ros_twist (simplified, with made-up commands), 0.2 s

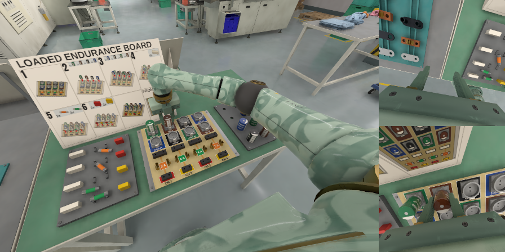R 564 -103 45, 0 0 -100, 0 -100 0, 34. L 415 435 164, 0 0 -100, 1 -100 0, 58. Base. Head -23 50. Camera 144 -30 494, 60 -25 -76, -39 -92 0

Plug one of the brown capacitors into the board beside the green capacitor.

right_twist: {linear: {x: 0.000, y: 0.000, z: 0.000}, angular: {x: 0.00, y: 0.00, z: 0.00}}
right_gripper: {position: 0.049}
left_twist: {linear: {x: 0.000, y: 0.000, z: 0.000}, angular: {x: 0.00, y: 0.00, z: 0.00}}
left_gripper: {position: 0.058}
cmd_vel: {linear: {x: 0.000, y: 0.000}, angular: {z: 0.00}}
head: {pan: 0.00, tilt: 0.00}
